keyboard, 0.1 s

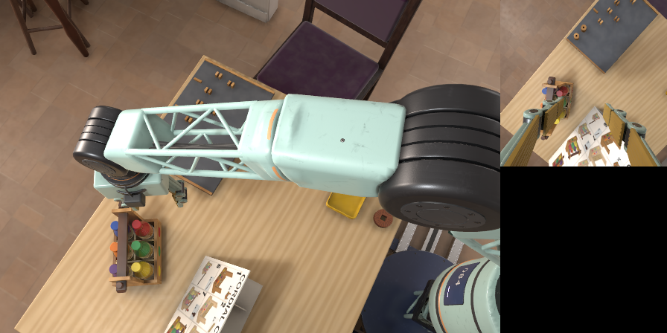R -218 931 247, 0 100 -1, 100 0 8, 90. Base. Camera 1276, 0 94 33, 100 0 0

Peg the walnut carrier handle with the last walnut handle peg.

esc
